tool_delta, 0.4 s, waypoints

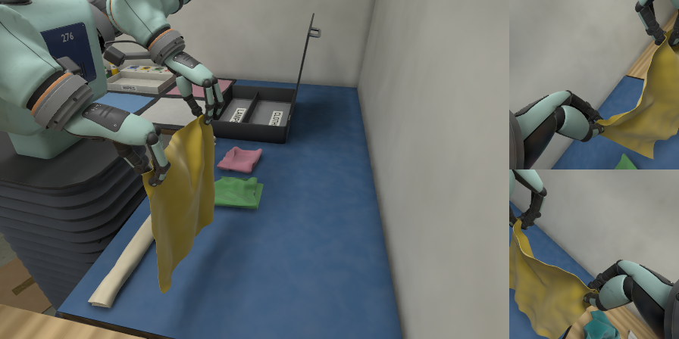R -136 236 321, 12 98 12, 98 -10 -16, 0, tips 12 35 104, 19 42 105, 3 42 105. L -91 235 492, 10 99 -4, -93 11 35, 0, tips 12 -35 104, 18 -46 105, 3 -44 104. Base. Camera 527, 0 58 81, 100 0 0

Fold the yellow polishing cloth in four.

R502483515507496498500t501511495i498490496m501496498 L496519514493500502500t502489496i499509496m500502500 B500500500
